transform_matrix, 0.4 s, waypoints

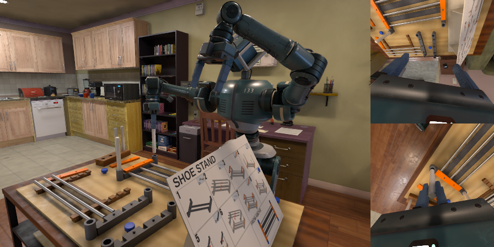R 383 -312 213, 0 -1 -100, 62 79 -1, 17. L 558 100 420, 29 -18 -94, 35 93 -7, 110. Base. Camera 1092 443 436, -77 -60 -20, -62 79 0
right matrix: -0.785 0.619 0.001 0.383 0.619 0.785 -0.009 -0.312 -0.006 -0.007 -1.000 0.213; gripper: 0.017
left matrix: -0.891 0.352 0.287 0.558 0.311 0.933 -0.180 0.100 -0.331 -0.071 -0.941 0.420; gripper: 0.110
base: 0.000 0.000 0.000

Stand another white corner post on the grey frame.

right matrix: -0.785 0.620 0.000 0.382 0.620 0.784 -0.005 -0.311 -0.004 -0.004 -1.000 0.209; gripper: 0.000
left matrix: -0.892 0.352 0.285 0.557 0.311 0.933 -0.178 0.099 -0.328 -0.070 -0.942 0.420
